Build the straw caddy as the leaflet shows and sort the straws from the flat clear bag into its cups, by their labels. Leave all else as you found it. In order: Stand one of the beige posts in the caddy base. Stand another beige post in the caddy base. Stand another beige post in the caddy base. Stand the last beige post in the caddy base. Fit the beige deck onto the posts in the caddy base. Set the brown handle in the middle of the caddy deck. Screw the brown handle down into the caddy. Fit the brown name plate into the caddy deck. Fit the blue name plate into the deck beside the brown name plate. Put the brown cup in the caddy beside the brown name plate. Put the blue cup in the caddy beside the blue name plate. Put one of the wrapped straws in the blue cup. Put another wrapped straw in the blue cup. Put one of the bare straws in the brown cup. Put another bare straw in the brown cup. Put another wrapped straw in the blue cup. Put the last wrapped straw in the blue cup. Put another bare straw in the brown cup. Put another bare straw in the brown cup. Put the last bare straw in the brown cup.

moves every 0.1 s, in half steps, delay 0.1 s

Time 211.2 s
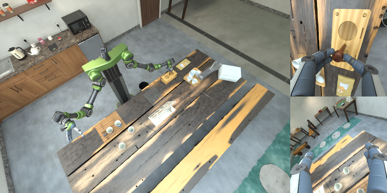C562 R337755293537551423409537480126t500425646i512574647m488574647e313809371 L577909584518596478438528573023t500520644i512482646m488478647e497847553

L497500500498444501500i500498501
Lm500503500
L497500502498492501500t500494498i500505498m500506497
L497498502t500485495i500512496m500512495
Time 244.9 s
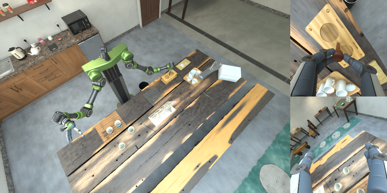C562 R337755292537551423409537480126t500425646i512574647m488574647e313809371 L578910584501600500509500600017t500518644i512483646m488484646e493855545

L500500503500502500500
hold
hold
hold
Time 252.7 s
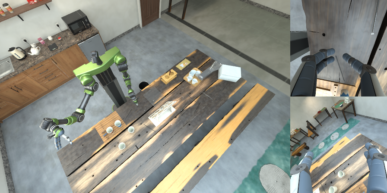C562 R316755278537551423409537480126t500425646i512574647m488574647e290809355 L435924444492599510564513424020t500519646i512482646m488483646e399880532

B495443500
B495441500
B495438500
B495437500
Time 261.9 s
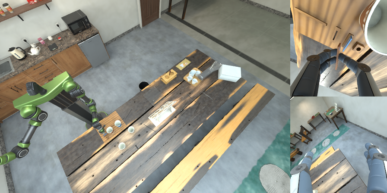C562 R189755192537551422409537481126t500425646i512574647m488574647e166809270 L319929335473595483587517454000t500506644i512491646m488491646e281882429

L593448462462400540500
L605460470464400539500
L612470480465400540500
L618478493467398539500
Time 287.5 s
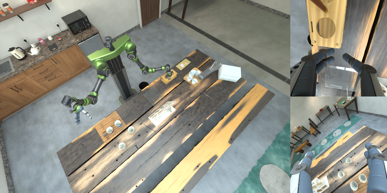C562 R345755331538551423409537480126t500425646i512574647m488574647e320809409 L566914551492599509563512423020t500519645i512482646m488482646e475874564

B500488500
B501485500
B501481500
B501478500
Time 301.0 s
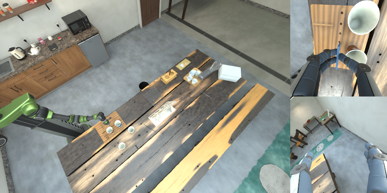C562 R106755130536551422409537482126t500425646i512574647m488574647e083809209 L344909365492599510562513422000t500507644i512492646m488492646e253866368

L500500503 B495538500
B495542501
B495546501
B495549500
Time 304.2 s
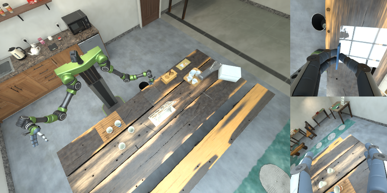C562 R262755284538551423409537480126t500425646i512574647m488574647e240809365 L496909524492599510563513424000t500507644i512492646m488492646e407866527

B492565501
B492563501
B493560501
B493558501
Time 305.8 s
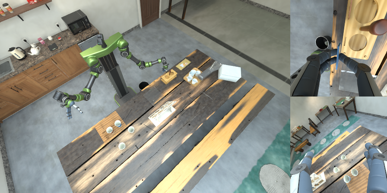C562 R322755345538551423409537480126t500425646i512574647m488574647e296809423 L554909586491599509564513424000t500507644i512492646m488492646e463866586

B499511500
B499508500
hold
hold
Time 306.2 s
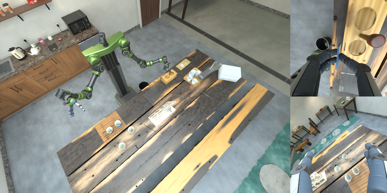C562 R325755348538551423409537480126t500425646i512574647m488574647e300809426 L557909589491599509564513424000t500507644i512492646m488492646e466866589

hold
L497516490
L500540480500502500500t500482491
L501570474
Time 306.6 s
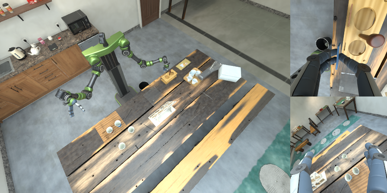C562 R325755348538551423409537480126t500425646i512574647m488574647e300809427 L557909589492599510564513424000t500507644i512492646m488492646e466866590

L502584476
L501576484
L500556493500500497500
L499530498
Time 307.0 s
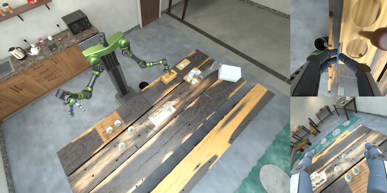C562 R325755348538551423409537480126t500425646i512574647m488574647e300809427 L558921585491599510563513423000t500507644i512492646m488492646e466867588

hold
L498504501
hold
hold
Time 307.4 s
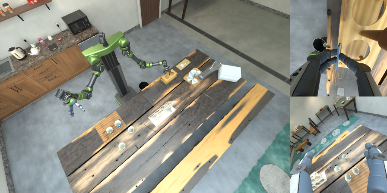C562 R325755348538551423409537480126t500425646i512574647m488574647e300809427 L558925585492599510563513424000t500507644i512492646m488492646e465868588

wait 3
L500498503
hold
hold
L500502503
L501506502
L502510503500502500500
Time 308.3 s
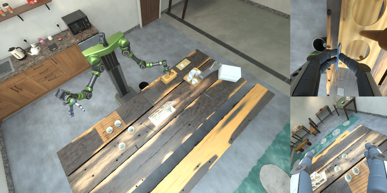C562 R325755348538551423409537480126t500425646i512574647m488574647e300809427 L558925585492599510563513424000t500507644i512492646m488492646e465868588

L502512503
L501512502
L501512502500502500500
L501512502
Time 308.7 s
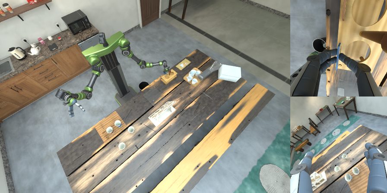C562 R325755348538551423409537480126t500425646i512574647m488574647e300809427 L558927585492599510563513423000t500507644i512492646m488492646e465867588

L500514503
L500512503
L500514503
L498514501
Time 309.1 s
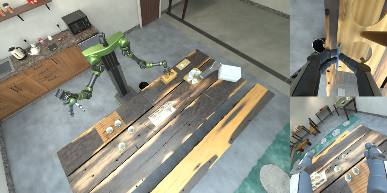C562 R325755348538551423409537480126t500425646i512574647m488574647e300809427 L559929585492599510562513423000t500507644i512492646m488492646e466867588

L498514501
L500514503
L500516503
L502514503
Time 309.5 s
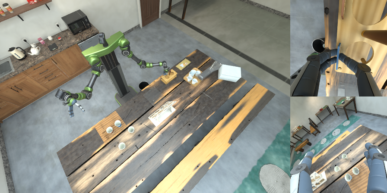C562 R324755348538551423409537480126t500425646i512574647m488574647e300809427 L558931585492599510562513423000t500507644i512492646m488492646e466867588

L500514503
L500510503
L500498503
hold
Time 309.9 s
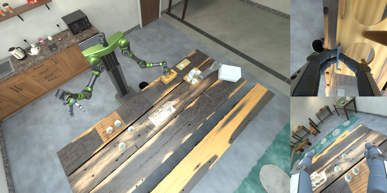C562 R325755348538551423409537480126t500425646i512574647m488574647e300809427 L558932585493599510562513423000t500507644i512492646m488492645e466867588

hold
hold
hold
hold
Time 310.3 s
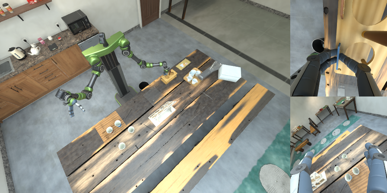C562 R325755348538551423409537480126t500425646i512574647m488574647e300809427 L558932585492599510562513423000t500507644i512492646m488492645e466867588

Lt500488494i500512494m500512494
Lt500497499i500503499m500503499
Lt500501500i500499500m500499500
Lt500502500i500498500m500498500
Lt500503500i500497500m500497500
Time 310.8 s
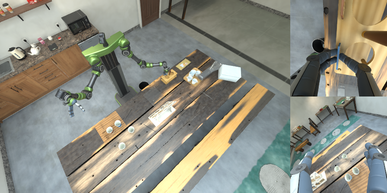C562 R325755348538551423409537480126t500425646i512574647m488574647e300809427 L558932585492599510562513423000t500508645i512491646m488491646e466867588

Lt500506500i500495500m500495500
L500500503t500508500i500494500m500494500
hold
Lm500497501
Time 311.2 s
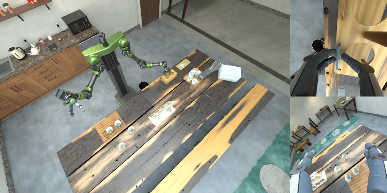C562 R325755348538551423409537480126t500425646i512574647m488574647e300809427 L559932585492599510562513423014t500516645i512485646m488485646e466867588

Li500499501
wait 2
L500494503t500506501i500493500m500493500
L500480503t500515501i500485500m500485500
L497458500502502499500t500522501i500478500m500478500
L491428494502506496500t500526500i500474500m500474500
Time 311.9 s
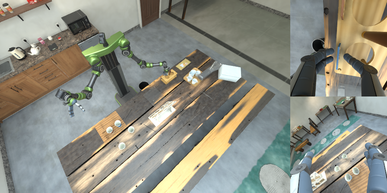C562 R325755348538551423409537480126t500425646i512574647m488574647e300809427 L559932585492599510562513423024t500521645i512480647m488480647e466867588

L474410482504514495500t500527499i500473499m500473499
L442412458504526495500t500520499i500480499m500480499
L409428433504536499500
L380452414502540503500t500504500i500495500
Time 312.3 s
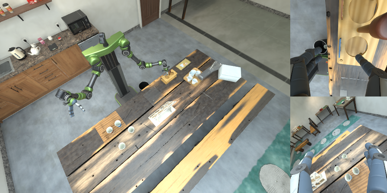C562 R325755348538551423409537480126t500425646i512574647m488574647e300809427 L556919582496599512557512419091t500555646i512447647m488447647e462869586

L366470405500540507500m500498500
L359486402500538510500
L355494403499540508500
L355498403498540507500
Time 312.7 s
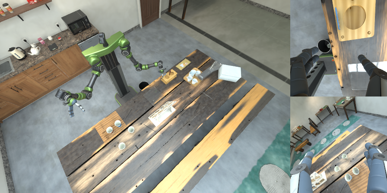C562 R325755348538551423409537480126t500425646i512574647m488574647e300809427 L536912568497599514538514409100t500559646i512442647m488442646e447876582

L354500406496542505500
L353500407495542504500
L352500410494542505500
L349500412494542505500
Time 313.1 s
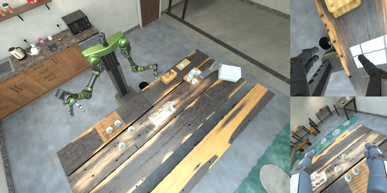C562 R325755348538551423409537480126t500425646i512574647m488574647e300809427 L516912555498599514519514403100t500559646i512442647m488442646e431881581

L349498415492542506500
L347498416488544504500
L350496417487544502500
L352496420484544502500
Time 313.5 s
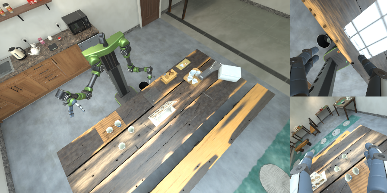C562 R325755348538551423409537480126t500425646i512574647m488574647e300809427 L489912538500599511493511401100t500559646i512442647m488442646e415882584

L364494429484540502500
L389496447485534503500
L422496465490524503500
L457500482
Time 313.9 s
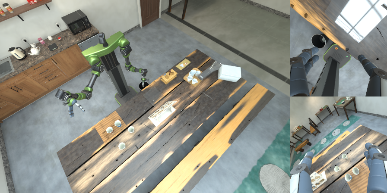C562 R325755348538551423409537480126t500425646i512574647m488574647e300809427 L466911526502600503471504404100t500559646i512442647m488442646e405882591

hold
L493500498497502502500
L498500501
hold
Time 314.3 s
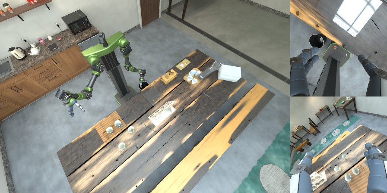C562 R325755348538551423409537480126t500425646i512574647m488574647e300809427 L461911524501600501465501406100t500559646i512442647m488442646e404881593

hold
B501498500
B502495500
B503489500
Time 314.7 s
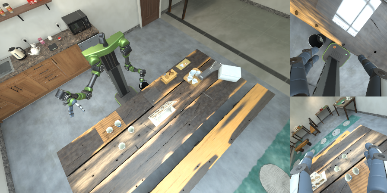C562 R325755348538551423409537480126t500425646i512574647m488574647e300809426 L461911524500600500465500406100t500559646i512442647m488442646e404881593

B505484500
B507478500
B508473499
B509468499
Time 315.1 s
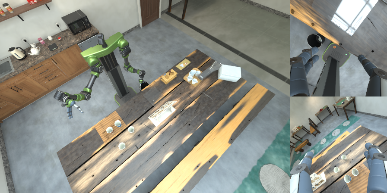C562 R322755343538551423409537480126t500425646i512574647m488574647e297809421 L458911519500600500465500406100t500559646i512442647m488442646e400881587

B511464499
B513460500
B514455499
B515451499
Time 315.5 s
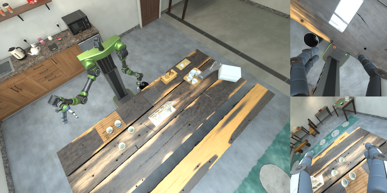C562 R312755330538551423409537480126t500425646i512574647m488574647e288809409 L449911505500600500465500406100t500559646i512442647m488442646e392881575

B516447499
B517445499
B518442499
B519439499
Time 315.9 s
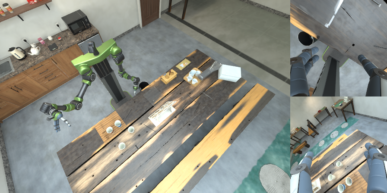C562 R300755312538551423409537480126t500425646i512574647m488574647e275809390 L437911486500600500465500406100t500559646i512442647m488442646e380881556

B519436499
B520435499
B520434499
B521433499
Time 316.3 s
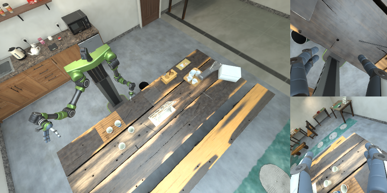C562 R284755289537551423409537480126t500425646i512574647m488574647e260809368 L421911464500600500464500407100t500559646i512442647m488442646e365881533

B521432499
B521432499
B520433499
B520434499
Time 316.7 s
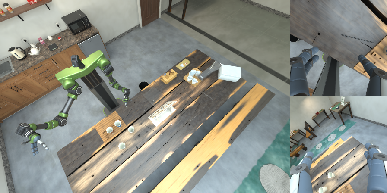C562 R267755265537551423409537481126t500425646i512574647m488574647e243809344 L405911439500600500464500407100t500559646i512442647m488442646e349881509

B520435499
B520436499
B519438499
B518441499
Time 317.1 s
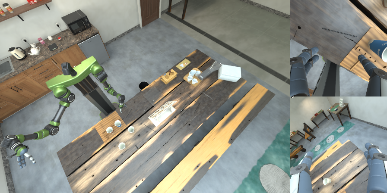C562 R250755242537551422409537481126t500425646i512574647m488574647e227809320 L389911415500600500464500407100t500559646i512442647m488442646e333881485

B517444499
B516447499
B515451499
B514455499
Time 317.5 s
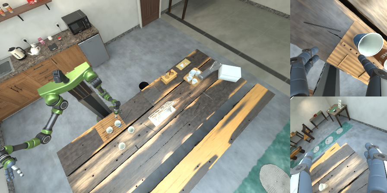C562 R236755221537551422409537481126t500425646i512574647m488574647e213809300 L375911394500600500463500407100t500559646i512442647m488442646e319881465

B513459499
B511463499
B510468499
B508473500
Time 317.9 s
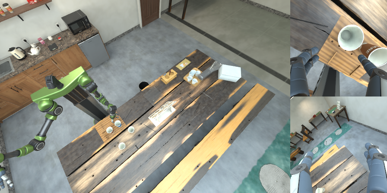C562 R225755206537551422409537481126t500425646i512574647m488574647e202809285 L365911379500600500463500407100t500559646i512442647m488442646e309881449

B507478500
B505483500
B504488499
B502494500
